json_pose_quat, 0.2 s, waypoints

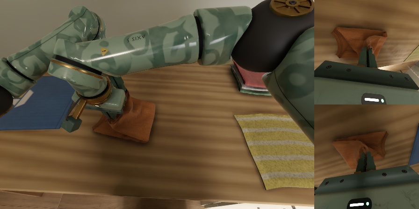R 427 161 916, 21 6 -98, 7 99 8, 5. L 543 156 917, -17 -28 -94, -10 -95 30, 4. Base. Head 3 50. Camera 196 5 1250, 64 3 -77, 5 -100 0
{"right": {"position": [0.427, 0.161, 0.916], "rotation": [0.103, 0.041, 0.993, 0.037], "gripper": 0.005}, "left": {"position": [0.543, 0.156, 0.917], "rotation": [0.148, 0.984, -0.061, -0.076], "gripper": 0.004}, "base": [0.000, 0.000, 0.000], "head": [0.054, 0.871]}

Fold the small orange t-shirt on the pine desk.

{"right": {"position": [0.431, 0.179, 0.894], "rotation": [0.097, 0.047, 0.993, 0.049], "gripper": 0.004}, "left": {"position": [0.546, 0.174, 0.894], "rotation": [0.157, 0.982, -0.065, -0.080]}, "head": [0.054, 0.873]}
